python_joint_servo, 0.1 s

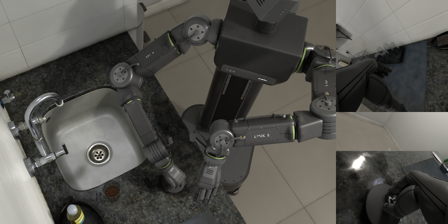R joints 41 46 -57 98 -105 59 148, 483 -150 894, -2 -5 -100, 34 94 -5, 9, tips 12 25 104, 18 47 106, 3 47 106, -11 40 103, -24 42 92. L joints 116 5 -109 85 81 -69 83, 565 -67 1166, 0 0 -100, -100 0 0, 81, tips 13 10 103, 18 -89 104, 3 -90 105, -11 -90 102, -24 -88 86. Torso joints 805. Camera 981 -134 2400, -45 -7 -89, -27 96 6
right.servo_j([0.709, 0.806, -0.993, 1.718, -1.834, 1.024, 2.577])
right.gripper.move(0.009)
right.move_thumb(0.012, 0.025, 0.104)
right.move_index(0.018, 0.047, 0.106)
right.move_middle(0.003, 0.047, 0.106)
right.move_ring(-0.011, 0.040, 0.103)
right.move_little(-0.024, 0.042, 0.092)
left.servo_j([2.033, 0.094, -1.909, 1.480, 1.409, -1.206, 1.447])
left.gripper.move(0.081)
left.move_thumb(0.013, 0.010, 0.103)
left.move_index(0.018, -0.089, 0.104)
left.move_middle(0.003, -0.090, 0.105)
left.move_ring(-0.011, -0.090, 0.102)
left.move_little(-0.024, -0.088, 0.086)
torso.move(0.805)

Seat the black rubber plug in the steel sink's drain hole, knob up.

right.servo_j([0.743, 0.827, -0.974, 1.770, -1.817, 1.073, 2.618])
right.gripper.move(0.000)
right.move_thumb(0.014, 0.036, 0.101)
right.move_index(0.017, 0.038, 0.103)
right.move_middle(0.003, 0.043, 0.104)
right.move_ring(-0.010, 0.040, 0.103)
right.move_little(-0.023, 0.041, 0.092)
left.servo_j([2.034, 0.096, -1.909, 1.483, 1.408, -1.206, 1.448])
